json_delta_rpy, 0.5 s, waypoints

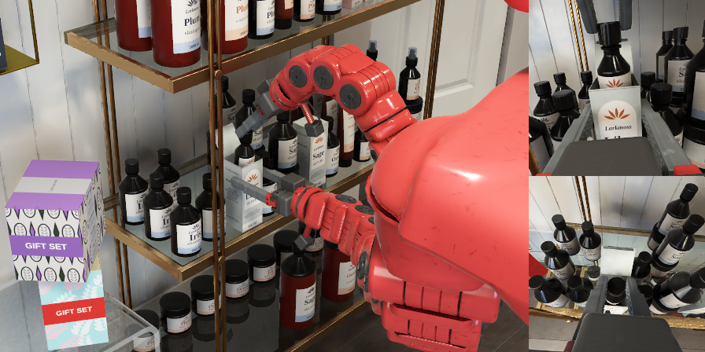R 801 -154 742, 68 4 -73, 6 -100 0, 23. L 796 -154 639, 100 7 -3, 7 -100 0, 55. Camera -330 813 1496, 65 -58 -50, -66 -75 1

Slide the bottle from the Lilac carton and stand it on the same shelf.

{"right": {"position": {"x": -31.1, "y": -4.1, "z": 77.5}, "rotation": {"roll": 0.4, "pitch": -6.5, "yaw": 0.1}, "grip": 0.22}, "left": {"position": {"x": 0.2, "y": -0.1, "z": 0.3}, "rotation": {"roll": -0.1, "pitch": 0.0, "yaw": -0.1}, "grip": 0.68}}
